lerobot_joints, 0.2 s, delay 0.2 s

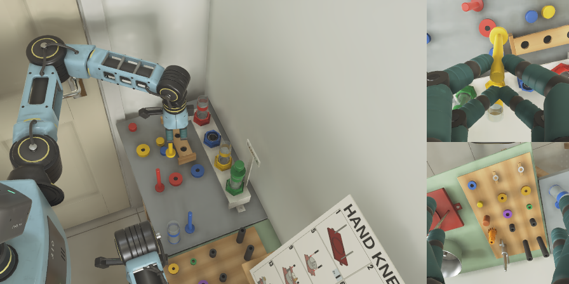R joints 92 13 -82 119 96 -97 17, 284 29 282, 0 0 -100, 0 100 0, 112, tips 19 -66 131, 19 66 131, -19 66 131, -19 -66 131. L joints 82 96 -82 117 -89 90 114, 367 427 234, 1 0 -100, -5 100 0, 6, tips 19 11 131, 19 -12 131, -19 -4 131, -19 8 131. Torso joints 742. Base. Camera 359 -248 1308, 9 51 -85, 100 -8 5
{"right_j1.pos": 92.0, "right_j2.pos": 12.8, "right_j3.pos": -81.6, "right_j4.pos": 119.3, "right_j5.pos": 96.1, "right_j6.pos": -96.8, "right_j7.pos": 17.0, "right_grip.pos": 100, "right_thumb_x.pos": 18.6, "right_thumb_y.pos": -65.9, "right_thumb_z.pos": 131.2, "right_index_x.pos": 18.6, "right_index_y.pos": 65.7, "right_index_z.pos": 131.2, "right_middle_x.pos": -18.6, "right_middle_y.pos": 65.7, "right_middle_z.pos": 131.2, "right_ring_x.pos": -18.6, "right_ring_y.pos": -65.7, "right_ring_z.pos": 131.2, "left_j1.pos": 82.1, "left_j2.pos": 95.8, "left_j3.pos": -81.6, "left_j4.pos": 117.4, "left_j5.pos": -89.1, "left_j6.pos": 89.7, "left_j7.pos": 114.4, "left_grip.pos": 5, "left_thumb_x.pos": 18.8, "left_thumb_y.pos": 10.8, "left_thumb_z.pos": 130.5, "left_index_x.pos": 18.6, "left_index_y.pos": -11.5, "left_index_z.pos": 130.9, "left_middle_x.pos": -18.6, "left_middle_y.pos": -3.5, "left_middle_z.pos": 131.0, "left_ring_x.pos": -18.6, "left_ring_y.pos": 7.8, "left_ring_z.pos": 130.8, "t1.pos": 742.0, "forward.pos": 0.0, "left.pos": 0.0, "turn_left.pos": 0.0}

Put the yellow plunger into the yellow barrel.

{"right_j1.pos": 92.1, "right_j2.pos": 12.9, "right_j3.pos": -81.6, "right_j4.pos": 119.4, "right_j5.pos": 96.1, "right_j6.pos": -96.7, "right_j7.pos": 17.1, "right_grip.pos": 100, "right_thumb_x.pos": 18.6, "right_thumb_y.pos": -65.8, "right_thumb_z.pos": 131.2, "right_index_x.pos": 18.6, "right_index_y.pos": 65.7, "right_index_z.pos": 131.2, "right_middle_x.pos": -18.6, "right_middle_y.pos": 65.7, "right_middle_z.pos": 131.2, "right_ring_x.pos": -18.6, "right_ring_y.pos": -65.7, "right_ring_z.pos": 131.2, "left_j1.pos": 89.3, "left_j2.pos": 74.0, "left_j3.pos": -80.8, "left_j4.pos": 92.8, "left_j5.pos": -90.2, "left_j6.pos": 98.2, "left_j7.pos": 100.9, "left_grip.pos": 0, "left_thumb_x.pos": 18.8, "left_thumb_y.pos": 3.2, "left_thumb_z.pos": 126.9, "left_index_x.pos": 18.6, "left_index_y.pos": 1.3, "left_index_z.pos": 125.0, "left_middle_x.pos": -18.6, "left_middle_y.pos": 9.2, "left_middle_z.pos": 124.1, "left_ring_x.pos": -18.6, "left_ring_y.pos": -5.2, "left_ring_z.pos": 124.8, "t1.pos": 742.3, "forward.pos": -0.1, "left.pos": -0.1, "turn_left.pos": 0.0}
